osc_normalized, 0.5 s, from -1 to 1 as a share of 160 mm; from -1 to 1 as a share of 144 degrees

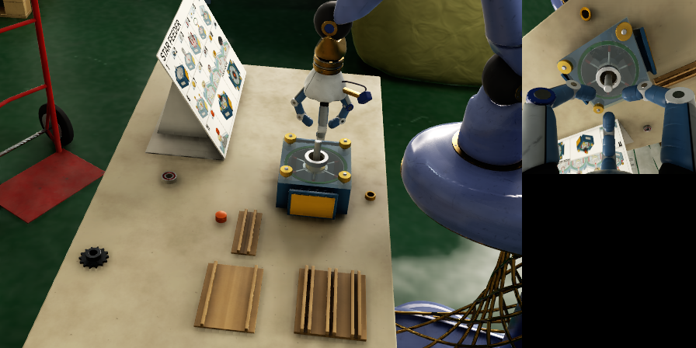R 411 68 164, 1 0 -100, 72 69 0, 39, tips 0 -28 133, 24 14 132, -24 14 133. Base. Camera 187 1270 980, 22 -76 -61, -95 -31 4

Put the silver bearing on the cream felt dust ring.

[0.004, -0.003, 0.048, 0.000, 0.000, 0.000, 0.45, 0.000, 0.000, 0.000, 0.000, 0.000, 0.000, 0.000, 0.000, 0.000, 0.000, 0.000, 0.000]
